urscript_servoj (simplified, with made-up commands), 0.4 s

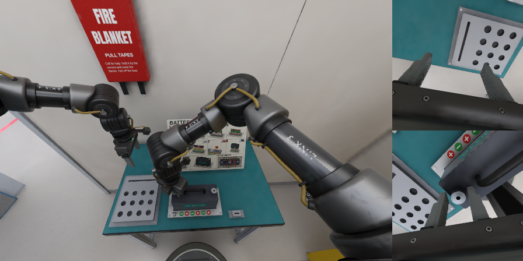R joints 96 -18 -117 99 -60 2 -127, 366 80 118, 0 0 -100, -46 -89 0, 33. L joints 107 33 -121 109 -65 6 74, 500 260 195, 0 0 -100, -100 -1 0, 84. Torso joints 848. Base. Head -2 45. Camera 132 -2 708, 71 -2 -70, -3 -100 0
right: servoj([1.6799, -0.3159, -2.0495, 1.7242, -1.0498, 0.0299, -2.2154])
right: rq_move(178)
left: servoj([1.8631, 0.5836, -2.1166, 1.9030, -1.1345, 0.1104, 1.2902])
left: rq_move(61)
set_torso([0.848])
set_base([0.000, 0.000, 0.0000])
set_head([-0.0304, 0.7814])

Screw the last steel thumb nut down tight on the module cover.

right: servoj([1.6968, -0.3300, -2.0873, 1.7263, -1.0049, 0.0379, -2.8125])
right: rq_move(219)
left: servoj([1.8553, 0.5818, -2.1189, 1.8986, -1.1303, 0.1043, 1.2880])
set_torso([0.852])
set_base([0.000, 0.000, 0.0005])
